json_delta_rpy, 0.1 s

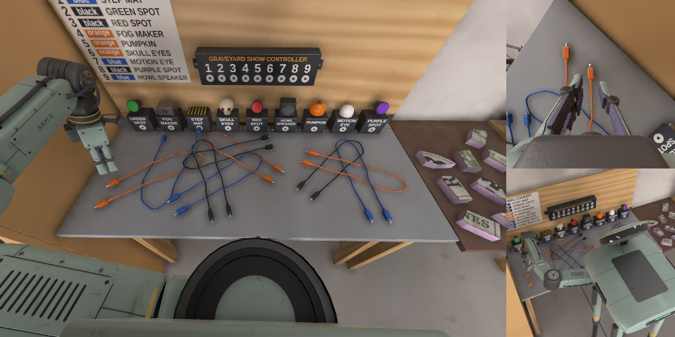R 577 444 90, -17 19 -97, 76 65 0, 26. Base. Head 1 53. Camera 230 2 539, 60 1 -80, 2 -100 0

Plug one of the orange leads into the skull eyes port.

{"arm": {"position": {"x": -1.2, "y": 1.3, "z": -5.2}, "rotation": {"roll": 0.2, "pitch": 0.0, "yaw": 0.3}}}
